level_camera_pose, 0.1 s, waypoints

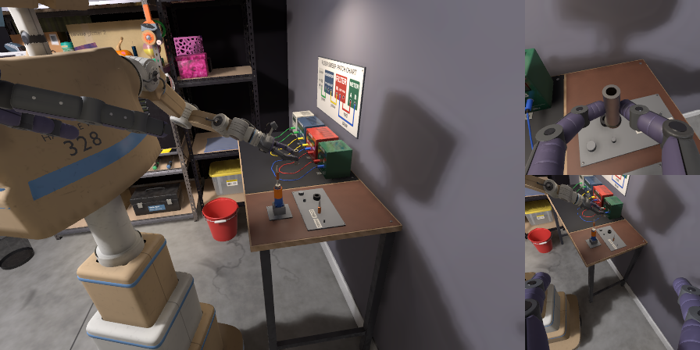R -169 78 262, 41 55 73, 90 -11 -42, 126, tips 0 -74 146, 0 74 147. L 93 423 906, 87 48 -10, -11 0 -99, 10, tips 0 14 146, 0 -13 146. Base. Camera 1468, -3 48 88, 100 7 0
R458519315541555573590489458126t500500500i500500500 L523606476587548490489500401010t500500500i500500500 B500500500

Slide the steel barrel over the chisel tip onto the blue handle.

L508595464587548488487500401000t500488495i500517492 B500499500
